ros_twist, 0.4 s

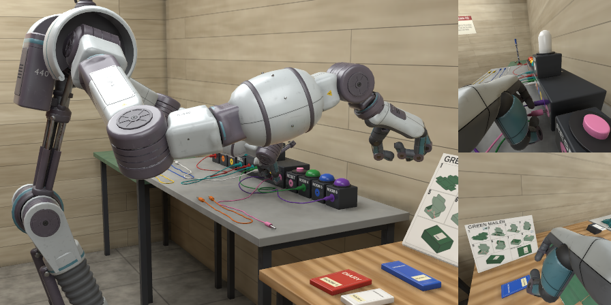R 583 -755 301, 30 36 -88, 76 -65 0, 10, tips 24 37 133, 26 80 135, 9 54 92. L 839 218 36, 46 22 -86, 7 -97 -21, 10, tips 24 -37 133, 26 -80 135, 9 -54 91. Base. Camera -357 -1733 553, 45 88 -17, 89 -46 -1

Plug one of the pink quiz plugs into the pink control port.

right_twist: {linear: {x: 0.000, y: 0.000, z: 0.000}, angular: {x: 0.00, y: 0.00, z: 0.00}}
right_gripper: {position: 0.010}
right_thumb: {thumb_x: 0.000, thumb_y: 0.000, thumb_z: 0.000}
right_index: {index_x: 0.000, index_y: 0.000, index_z: 0.000}
right_middle: {middle_x: 0.000, middle_y: 0.000, middle_z: 0.000}
left_twist: {linear: {x: -0.037, y: 0.007, z: -0.005}, angular: {x: 0.00, y: 0.00, z: 0.00}}
left_gripper: {position: 0.010}
left_thumb: {thumb_x: 0.000, thumb_y: 0.000, thumb_z: 0.000}
left_index: {index_x: 0.000, index_y: 0.000, index_z: 0.000}
left_middle: {middle_x: 0.000, middle_y: 0.000, middle_z: 0.000}
cmd_vel: {linear: {x: 0.000, y: 0.000}, angular: {z: 0.000}}
